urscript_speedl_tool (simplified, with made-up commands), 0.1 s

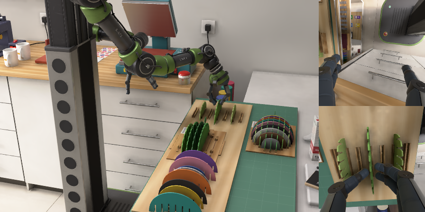R 258 776 1815, 0 100 -1, -96 0 28, 12, tips 0 -15 145, 12 14 146, -12 14 146. L -101 748 1927, 29 95 -9, -91 31 28, 126, tips 0 75 145, 12 -74 147, -12 -74 147. Base. Camera 859, -1 40 92, 100 2 0

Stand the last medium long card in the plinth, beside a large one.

right: speedl(in_tool([0.000, 0.000, 0.000, 0.00, 0.00, 0.00]), a=5)
right: rq_move(247)
right: set_thumb([0.000, 0.000, 0.000])
right: set_index([0.000, 0.000, 0.000])
right: set_middle([0.000, 0.000, 0.000])
left: speedl(in_tool([0.000, 0.000, 0.000, 0.00, 0.00, 0.00]), a=5)
left: rq_move(0)
left: set_thumb([0.000, 0.000, 0.000])
left: set_index([0.000, 0.000, 0.000])
left: set_middle([0.000, 0.000, 0.000])
set_base([0.000, 0.000, 0.00])
